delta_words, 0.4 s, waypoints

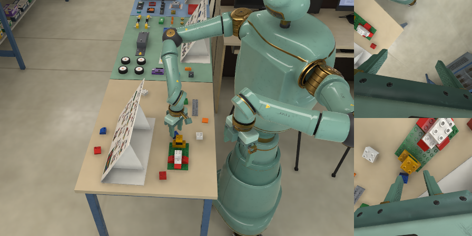R -1 1113 1045, -1 100 0, -62 -1 -78, 47. L 204 838 701, 0 100 0, 47 0 -88, 110. Base. Camera 1213, 0 70 71, 100 0 0

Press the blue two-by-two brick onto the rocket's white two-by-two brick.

R left 5 down 44 away 59 cw 22 L right 0 tipaway 0 B500500500
